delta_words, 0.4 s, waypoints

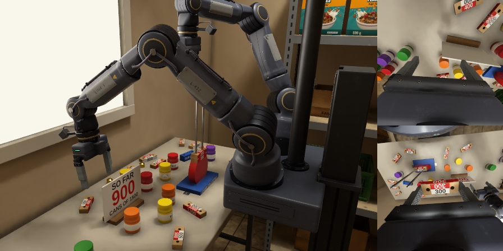R -3 141 1039, 0 100 0, -46 0 -89, 89. L -277 441 862, 15 99 -7, 38 0 93, 107. Base. Camera 626, 0 30 95, 100 -1 0

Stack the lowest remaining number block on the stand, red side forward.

R right 3 up 2 near 18 tipaway 0 close 5 L left 132 down 57 near 34 tipaway 2 ccw 26 tipleft 9
